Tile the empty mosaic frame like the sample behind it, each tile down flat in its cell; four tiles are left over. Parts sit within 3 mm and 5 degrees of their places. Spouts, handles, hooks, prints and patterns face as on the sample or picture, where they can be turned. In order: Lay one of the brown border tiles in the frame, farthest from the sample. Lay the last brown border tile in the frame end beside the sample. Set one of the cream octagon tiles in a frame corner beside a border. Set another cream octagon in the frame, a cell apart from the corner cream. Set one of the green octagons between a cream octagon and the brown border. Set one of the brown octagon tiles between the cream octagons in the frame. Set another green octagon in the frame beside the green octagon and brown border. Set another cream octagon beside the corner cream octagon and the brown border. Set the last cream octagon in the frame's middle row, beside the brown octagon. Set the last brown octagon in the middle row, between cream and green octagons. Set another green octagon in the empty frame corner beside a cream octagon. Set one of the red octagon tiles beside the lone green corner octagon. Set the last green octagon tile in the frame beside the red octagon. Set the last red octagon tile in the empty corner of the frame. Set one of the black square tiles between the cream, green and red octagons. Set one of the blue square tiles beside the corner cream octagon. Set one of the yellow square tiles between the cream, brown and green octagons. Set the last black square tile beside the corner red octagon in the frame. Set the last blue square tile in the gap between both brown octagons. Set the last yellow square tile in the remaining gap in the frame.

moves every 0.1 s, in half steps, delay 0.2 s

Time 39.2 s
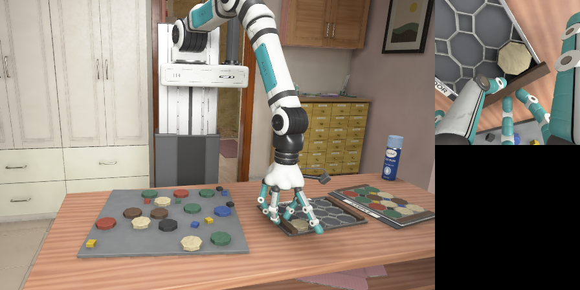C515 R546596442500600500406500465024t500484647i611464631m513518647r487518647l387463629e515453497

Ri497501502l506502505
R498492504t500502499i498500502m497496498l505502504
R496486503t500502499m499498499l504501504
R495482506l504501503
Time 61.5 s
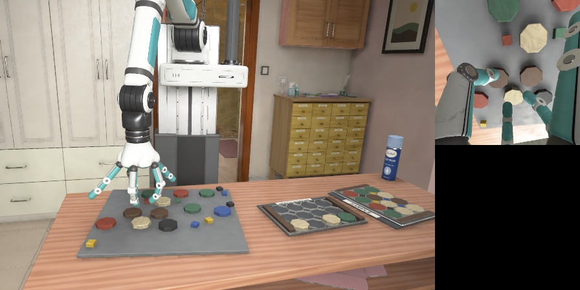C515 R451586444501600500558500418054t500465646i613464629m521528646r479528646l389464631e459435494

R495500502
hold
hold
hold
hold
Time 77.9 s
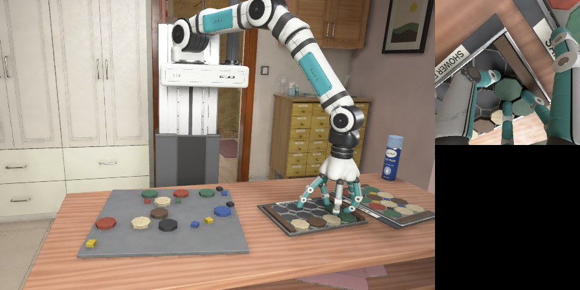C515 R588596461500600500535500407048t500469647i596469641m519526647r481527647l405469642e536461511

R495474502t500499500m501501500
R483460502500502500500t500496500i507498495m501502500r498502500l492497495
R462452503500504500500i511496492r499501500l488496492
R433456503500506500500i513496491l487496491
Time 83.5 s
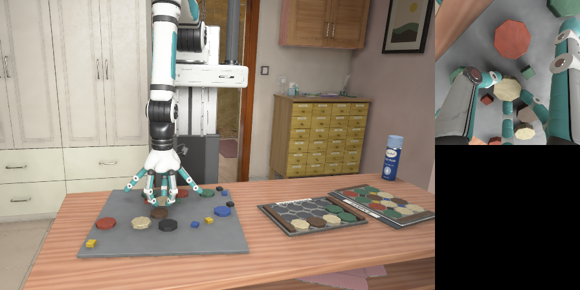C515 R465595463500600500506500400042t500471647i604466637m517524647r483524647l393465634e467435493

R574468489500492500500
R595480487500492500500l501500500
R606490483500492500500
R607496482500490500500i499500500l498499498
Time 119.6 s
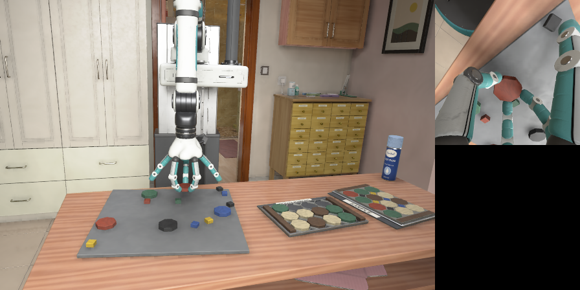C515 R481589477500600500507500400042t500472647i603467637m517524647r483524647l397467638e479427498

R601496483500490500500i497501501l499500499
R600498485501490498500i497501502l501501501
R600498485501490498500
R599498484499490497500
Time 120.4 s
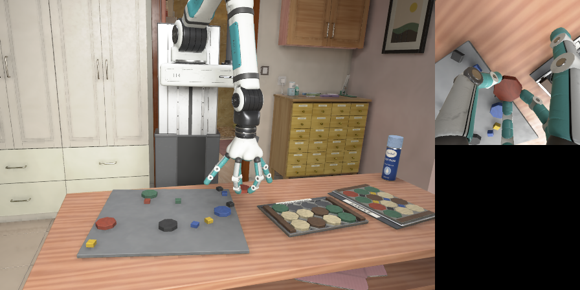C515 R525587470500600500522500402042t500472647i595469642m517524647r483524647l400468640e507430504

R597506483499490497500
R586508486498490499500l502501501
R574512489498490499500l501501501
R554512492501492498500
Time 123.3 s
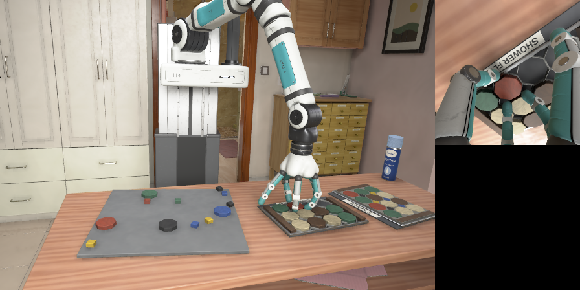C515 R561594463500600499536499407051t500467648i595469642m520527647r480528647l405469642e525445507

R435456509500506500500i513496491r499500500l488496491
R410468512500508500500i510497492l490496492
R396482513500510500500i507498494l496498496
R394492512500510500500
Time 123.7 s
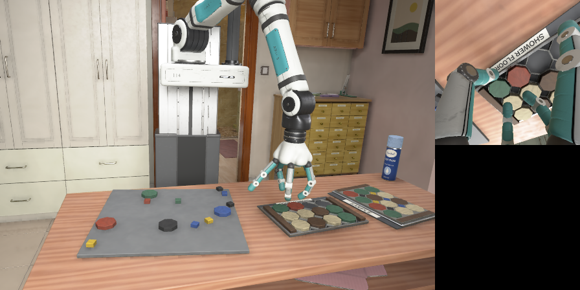C515 R553586464500600500533500406054t500464647i605466635m520528646r479529646l393466635e520437508

R396498513500508500500t500501500l496499496
R396500513500508500500
R394498512500508500500l497499498
R393498514500508500500
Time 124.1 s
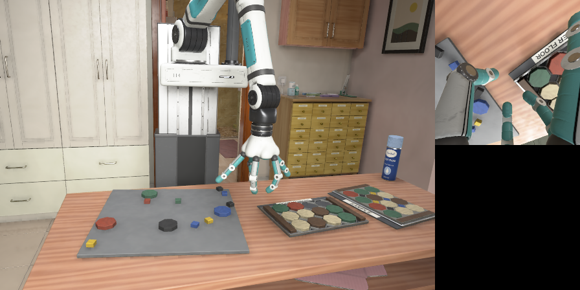C515 R530584467500600500527500404055t500464647i612464630m521529646r479528647l392465633e509430505

R393498514499510502500l496499496
R394498512501510503500l497499497
R396498513502508501500
R396498513500508500500
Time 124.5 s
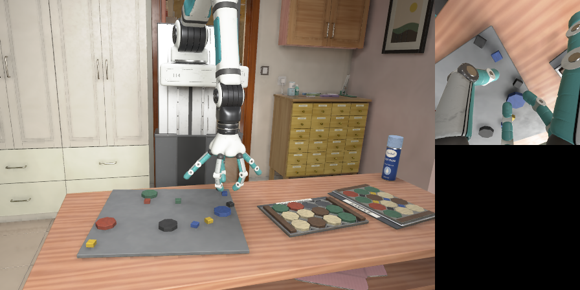C515 R507584469501600500520500402054t500465647i612464630m521529646r479528647l389464631e495426502

R394500512499510502500
R394500512499510502500
R393502514500508500500
R396502513500508500500
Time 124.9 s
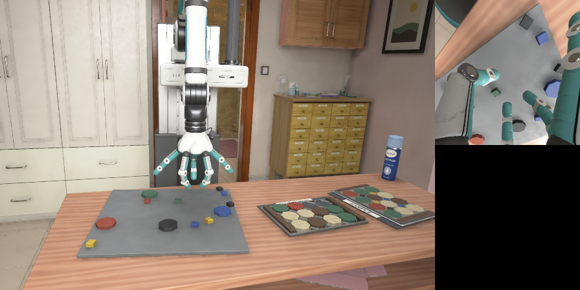C515 R484584471500600500513500401054t500465647i612464630m521529646r479528647l388464629e480424501

R408506513499508502500
R422508511499508502500
R442508508502508501500
R461506505502506501500
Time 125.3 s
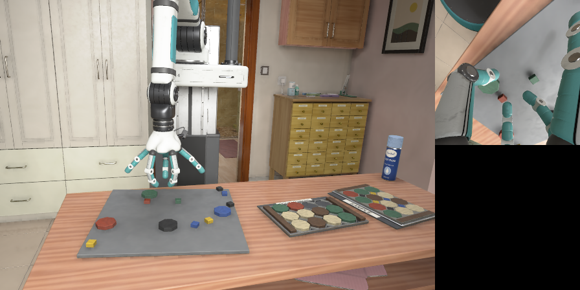C515 R462585474501600500507500400054t500465647i612464630m521529646r479528647l388464629e464424500

R480502503
hold
hold
hold
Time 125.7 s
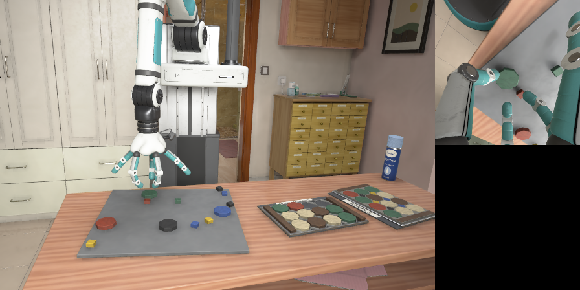C515 R453587475501600500503500400054t500465647i612464630m521529646r479528647l388464629e458426500

hold
R500518500
R499536502
R501538503
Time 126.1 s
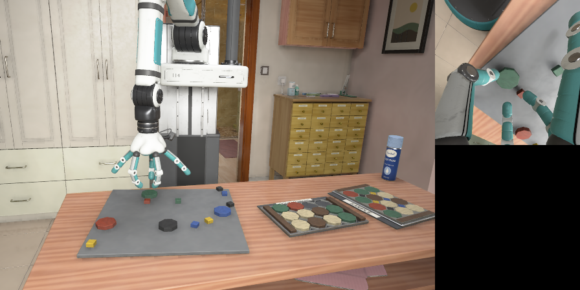C515 R453587475500600500503500400054t500465647i612464630m521529646r479528647l388464629e458426500

R499528502
R499518502
R498510504
hold
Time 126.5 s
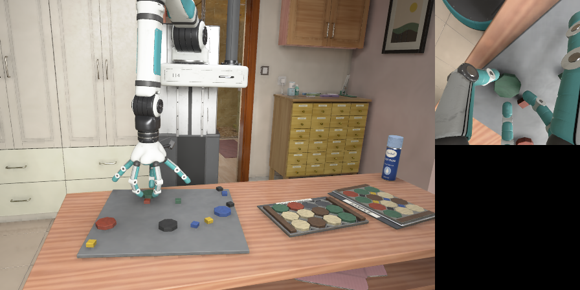C515 R453594475500600501503500400054t500465647i612464630m521529646r479528647l388464629e457432496

hold
Rt500502500m499499500r502499500
Rt500505500m497496500r503496500
Rr503496500
Rt500505500m497496500r503496500
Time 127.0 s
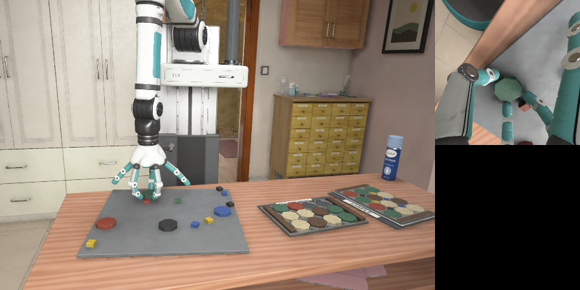C515 R453596475500600500503500400053t500466647i612464630m520528646r479528647l388464629e457434496

Rt500505500m497496500r503496500
Rt500501500m499498500r501499500
Rt500503498i499500501m498498498r502497498l501500501
Rt500505498i496501504m498496498r503496498l506502505
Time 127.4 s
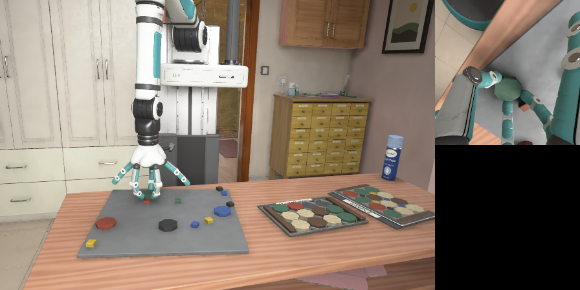C515 R453596475500600500503500400043t500471647i612464630m518524647r482524647l388463629e457433496

R502498501t500506498i494502505m497496498
R502488501i494502505l506502505
R504476502i494502505l506502505
R518466500500498500500i494502505l506502505
R539462498500496500500i494502504r503496498l506502504
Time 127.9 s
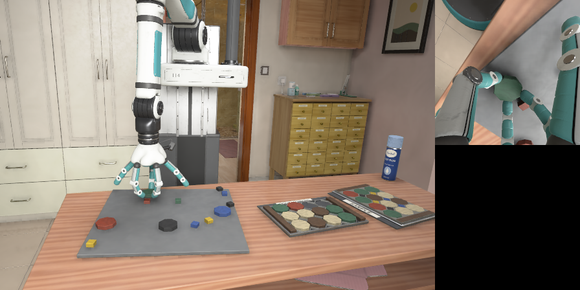C515 R453594475500600500503500400042t500472647i606466635m517524646r483524647l394465635e457433496

R570468496500494500500l505502503
R592480496500492500500
R602490495498492499500i496501502l504501502
R604496496498492499500
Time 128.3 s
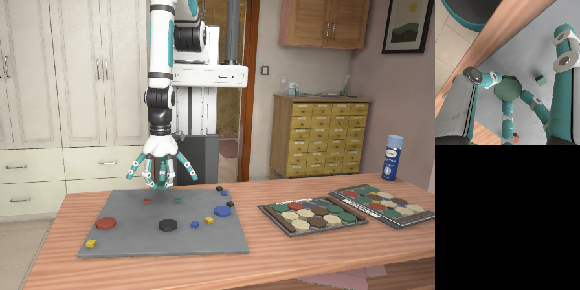C515 R465587474500600500507500400042t500472647i599468639m517524646r483524646l401468640e464426499

R601498497500492500500
R601498497500492500500
R602498495501494498500
R602498495501494498500
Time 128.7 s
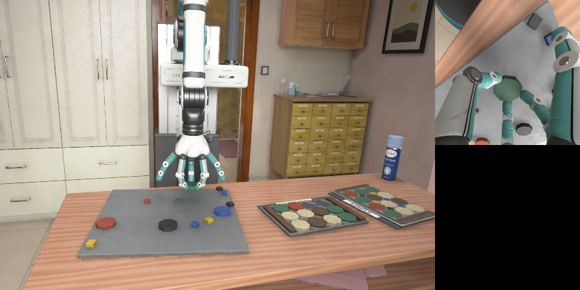C515 R487587473499600500513500401042t500472647i596469641m517524646r483524646l404469641e482426499

R600498494499492497500
R600498494499492497500
R600498494501492498500
R600498494500492500500
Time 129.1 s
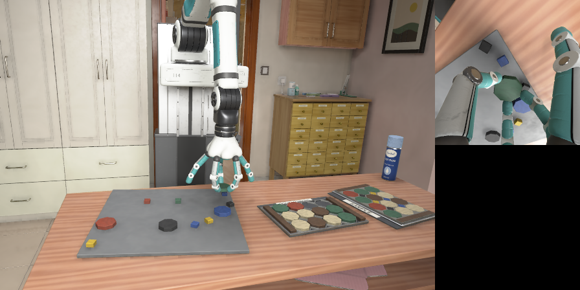C515 R511587471500600500518500402042t500472647i596469641m517524646r483524646l404469641e497427502

R601498497498492499500
R601498497499492497500
R599498496501494498500
R599498493501492498500
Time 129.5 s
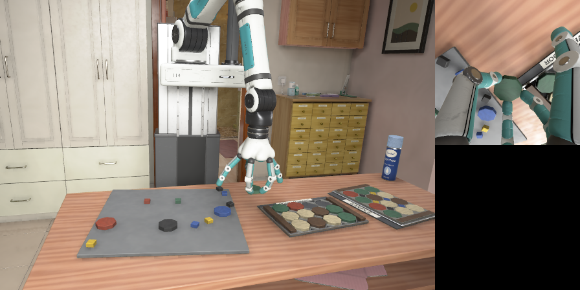C515 R537587470500600500525500403042t500472647i596469641m517524646r483524646l404469641e513432507

R600502494498492499500
R598506495498492499500
R588510496501492498500
R574512496501494498500
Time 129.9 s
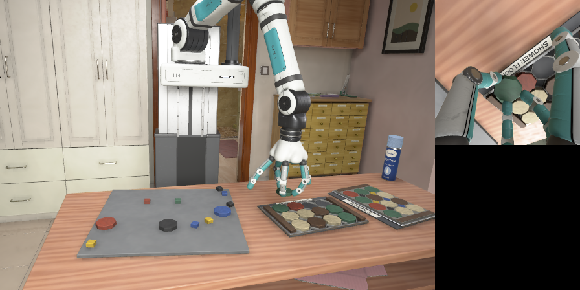C515 R556588469499600500529500404042t500472647i596469641m517524646r483524646l404469641e522437509

R553512498499494497500
R534508500
R515504501500498500500
hold
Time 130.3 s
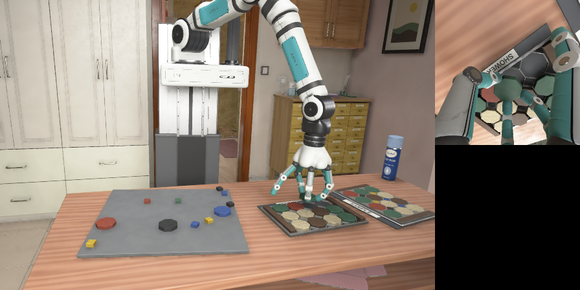C515 R571591468500600500534500406042t500472647i596469641m517524646r483524646l404469641e529445511

R497498501
hold
hold
hold
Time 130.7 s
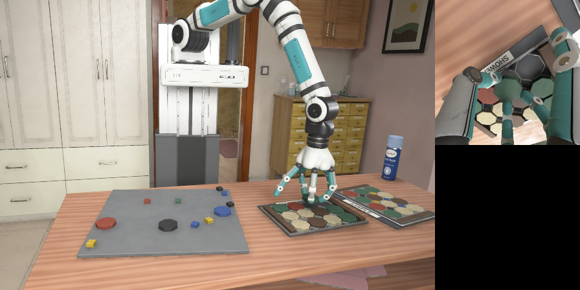C515 R573591468499600500535500406042t500472647i596469641m517524646r483524646l404469641e530446511

R497506501
R497516501498498499500
R497516501
R499512502
R497508501r503497499
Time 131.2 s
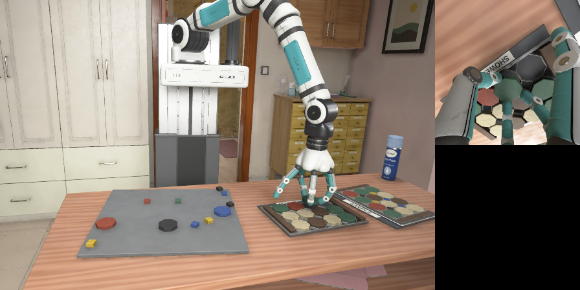C515 R573593468500600500535500406042t500472647i596469641m517524646r483524646l404469641e531448511

R497504501t500504498m498497499r503498499
R497500501t500501500m499499500r501499500
Rt500499500m500501500r499500500
hold
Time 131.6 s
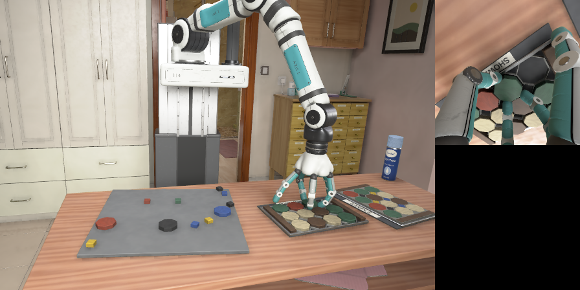C515 R572596467500600500535500406042t500472647i596469641m518524646r483524647l404469641e531450510

R499498502t500499500m501501500r499501500
Rm501502500
Rt500498500m502502500r499502500
Rm502502500
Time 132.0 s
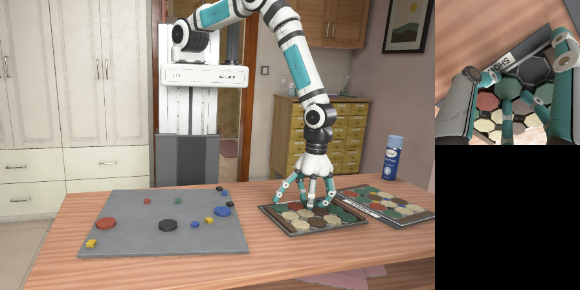C515 R573596467500600500535500406044t500470647i596469641m518525646r482524647l404469641e531450511

Rm501501500
R497488501
R495474502t500499500m501501501r500501500
R483460498500498500500t500497500i507498495m502502501r499502500l492498495
R465454493i512496492l490497493
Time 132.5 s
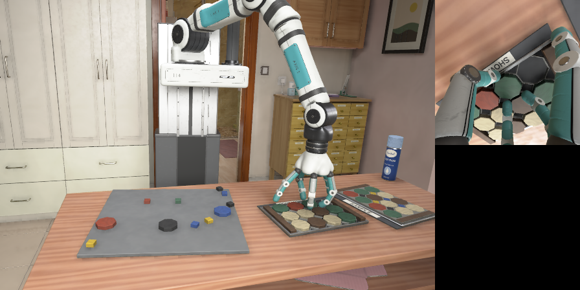C515 R573594467500600499535500406048t500468647i596469641m519527646r481526647l404469641e531449511

R438458485500496500500i513496491m501501500l489497493
R413468477500494500500i510497493r499501500l492497494
R401480473500494500500l493498494
R399492474502496501500i503499497
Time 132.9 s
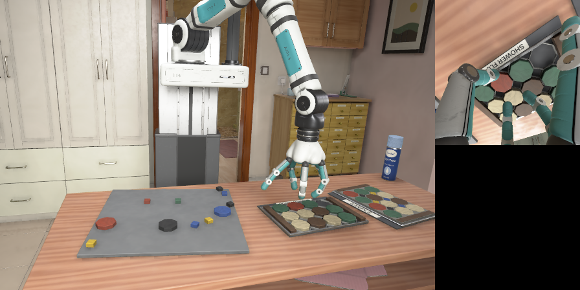C515 R563586465500600499538499407053t500465647i608465633m521528647r480528647l393465634e526440510

R399498474502496501500
R399498474500494500500l498499498
R399498474500494500500
R399498474499496502500
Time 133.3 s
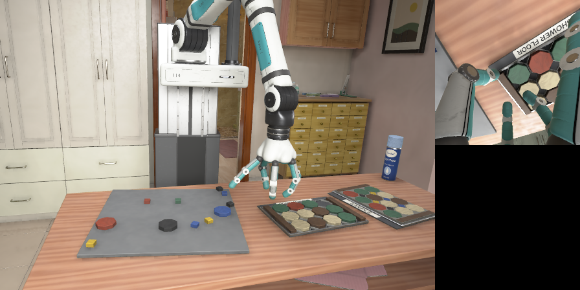C515 R538584458500600500542500409054t500465647i612464630m521528647r479528647l388464630e511434504

R399498474499496502500
R399498474500494500500
R399498474500494500500
R399498474499494502500
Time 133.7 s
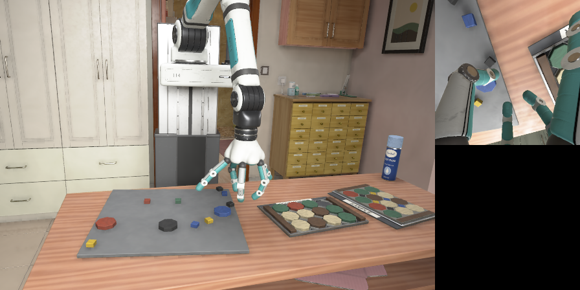C515 R516584451500600500546500411054t500465647i612464629m521528647r479528647l388463629e498433499

R399498474499496502500
R399498474500496500500
R399498474500494500500
R399498474499494502500
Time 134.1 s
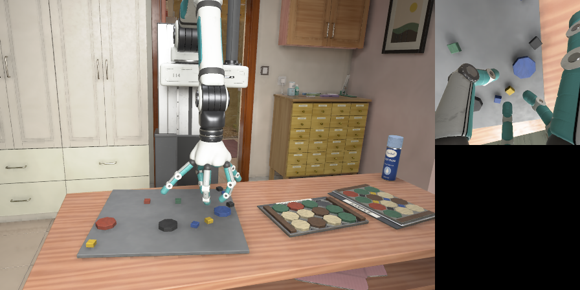C515 R496584446500600500549500413054t500465647i612464629m521528647r479528647l388463629e488433496

R400498475499496502500
R400498475500496500500
R399500474500494500500
R399500472499494502500
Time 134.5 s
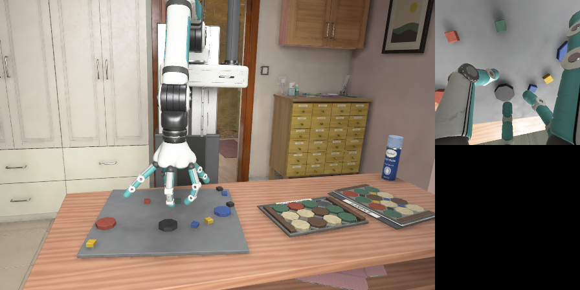C515 R474584440500600500552500415054t500465647i612464629m521528647r479528647l388463629e475434494

R399502472499496502500
R402502476499496502500
R412504479500494500500
R426506482500494500500
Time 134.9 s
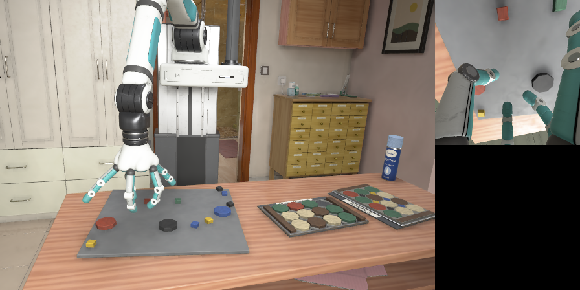C515 R449585433500600500556500417054t500465647i612464629m521528647r479528647l388463629e459440492

R447508486
R464506490499498502500
R481502497
hold
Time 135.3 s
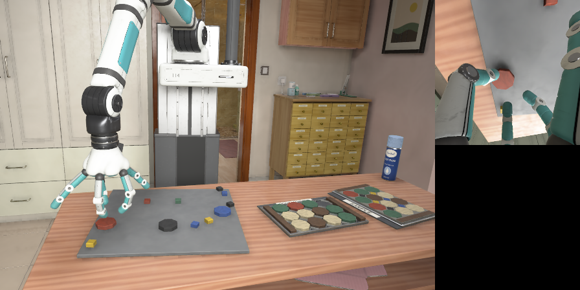C515 R437587429501600501558500419054t500465647i612464629m521528647r479528647l388463629e453444492

hold
hold
hold
hold
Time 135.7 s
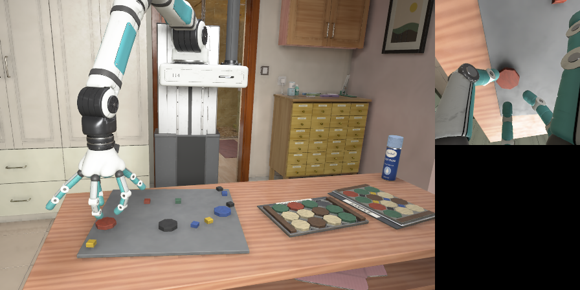C515 R436587429500600500559500419054t500465647i612464629m521528647r479528647l388463629e452445491

R503498504
hold
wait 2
R499518502
R500536500
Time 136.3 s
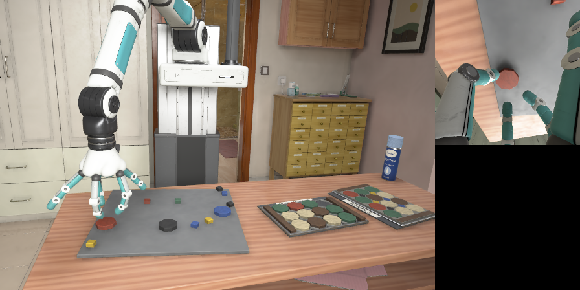C515 R436587429500600500559500419054t500465647i612464629m521528647r479528647l388463629e452445491

R500538500
R500526500
R498516504
R499508502
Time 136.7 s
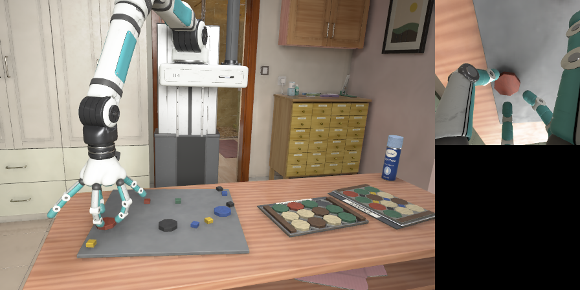C515 R436593429500600501559501419054t500465647i612464629m521528647r479528647l388463629e452450490

hold
R501500503
Rt500503500m498498500r502498500
Rt500506500m497496500r504495500
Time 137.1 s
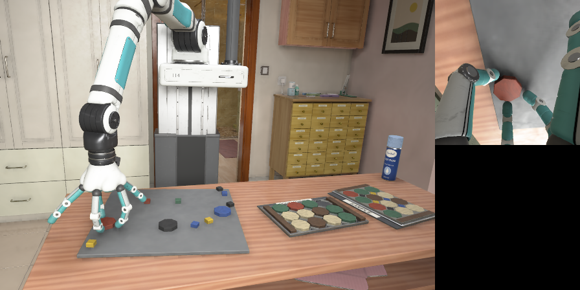C515 R436596429500600500559500419054t500465647i612464629m521528647r479528647l388463629e451452489

Rm497496500
Rt500506500m497496500r504495500
Rt500502499m499499499r501498499
Rt500505498i498501502m498497499r502496498l502501502
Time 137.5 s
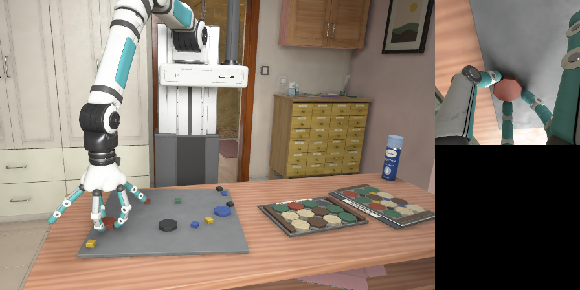C515 R436596429500600500559500419045t500470647i612464629m519525647r482525647l388463629e451452489

Rt500505497i495502505m497497498r503496497l504501504
R500488500t500506498i494502505m497496499r503495498l506502505
R504476502i494502505l506502505
R519466508i494502505l506502505
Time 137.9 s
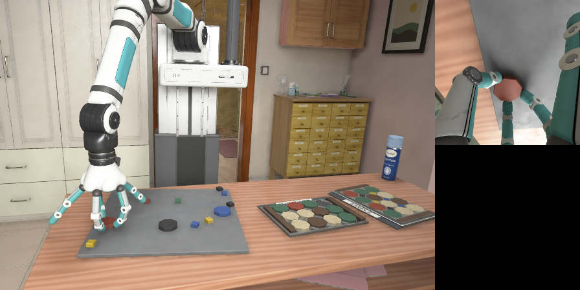C515 R436595429500600500559500419042t500472647i609465633m518524647r483524647l391464632e451452489

R540460514498502499500i494502505m497496498l506502505
R568466520500504500500i494502504l506502504
R590478527500506500500i497501502l506502504
R600490530500506500500
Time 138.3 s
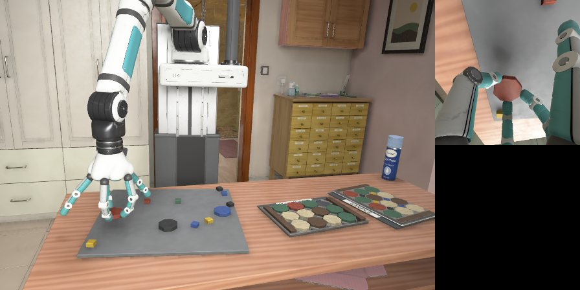C515 R442588431500600500558500418042t500472647i603467638m517524647r482524647l397466637e454445491

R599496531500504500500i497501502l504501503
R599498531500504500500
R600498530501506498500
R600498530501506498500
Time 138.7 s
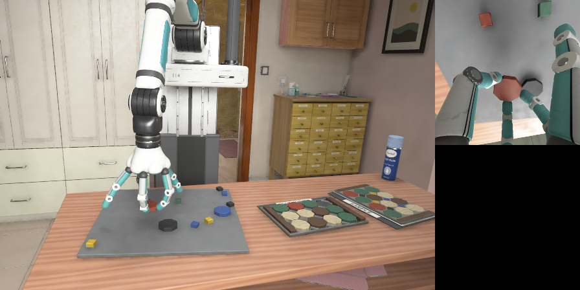C515 R464587437499600500555500416042t500471647i599468640m517524647r482524647l402468641e466439492

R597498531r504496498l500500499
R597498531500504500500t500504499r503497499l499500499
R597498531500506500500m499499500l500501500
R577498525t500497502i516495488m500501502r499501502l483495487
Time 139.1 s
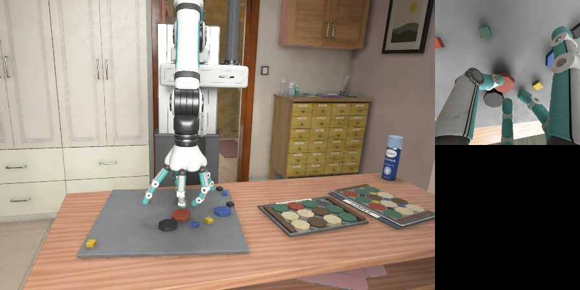C515 R486587443499600500552500414033t500477645i597469641m515521645r485520645l404469642e479435493

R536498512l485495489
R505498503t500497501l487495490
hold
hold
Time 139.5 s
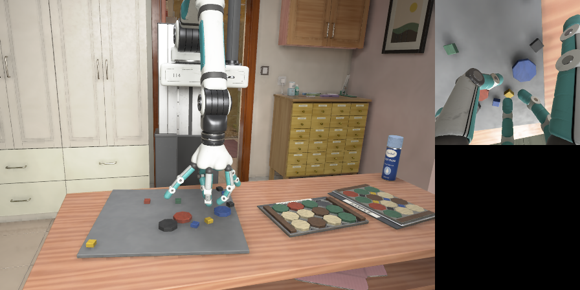C515 R499587447499600500550500413035t500475647i610465632m515521647r485521647l390465632e489435495

hold
R488498498t500498500m501501500r499502500
R476498494t500494500m503504500r497504500
R462498487t500491500m505507500r495507500
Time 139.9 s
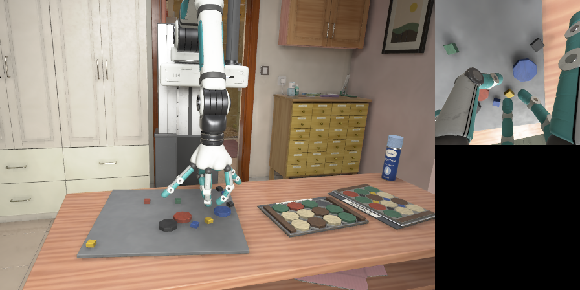C515 R499587447499600500550500413036t500474647i613464629m515521647r485521647l387463629e489435495

R451498481
R445498480498502499500
R447498481
R457500487
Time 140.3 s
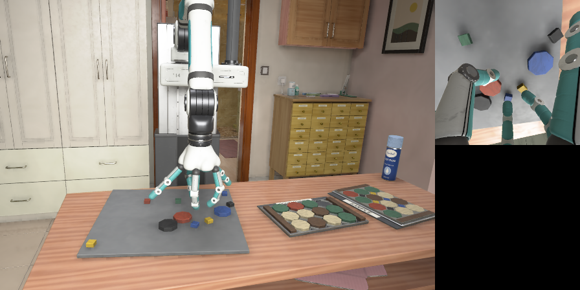C515 R490587443500600500549500413052t500465647i613464629m520527647r480527647l387463629e484435494

R471500491
R486498497
hold
R499498502
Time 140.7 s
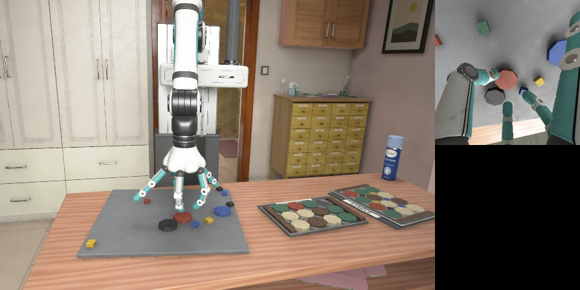C515 R482587440500600499549500413054t500465647i613464629m520528647r480528647l387463629e479436493

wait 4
R496498503
hold
hold
hold
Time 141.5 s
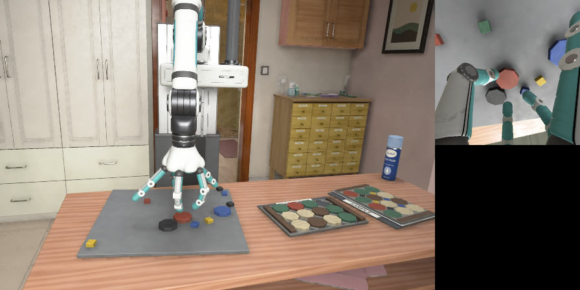C515 R482587440500600499549500413054t500465647i613464629m520528647r480528647l387463629e478436493

R500518500
R498536499501502498500
R497538501
R497528501
R499518502
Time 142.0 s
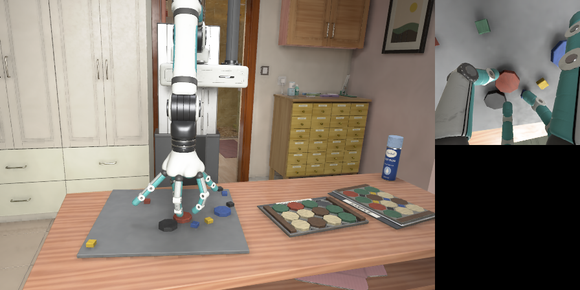C515 R482591440500600500548500412054t500465647i613464629m520528647r480528647l387463629e478440491

R499508502
hold
hold
Rt500502500m499497499r502497499
